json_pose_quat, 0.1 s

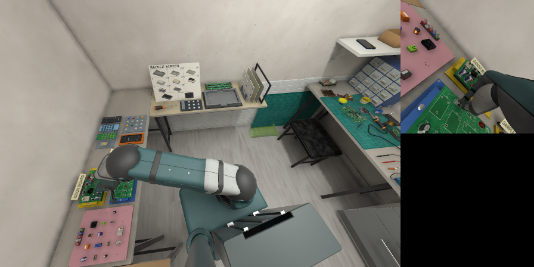R 320 594 842, 12 -3 -99, 26 97 0, 0, tips 14 41 124, 17 49 125, 6 44 65. Base. Camera 4 148 1684, 51 -17 -84, -32 -95 0
{"arm": {"position": [0.320, 0.594, 0.842], "rotation": [0.063, 0.129, 0.990, -0.007], "gripper": 0.000, "thumb": [0.014, 0.041, 0.124], "index": [0.017, 0.049, 0.125], "middle": [0.006, 0.044, 0.065]}, "base": [0.000, 0.000, 0.000]}

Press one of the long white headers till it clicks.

{"arm": {"position": [0.320, 0.593, 0.832], "rotation": [0.063, 0.129, 0.990, -0.010], "thumb": [0.018, 0.065, 0.113], "index": [0.022, 0.025, 0.113], "middle": [0.006, 0.045, 0.063]}}
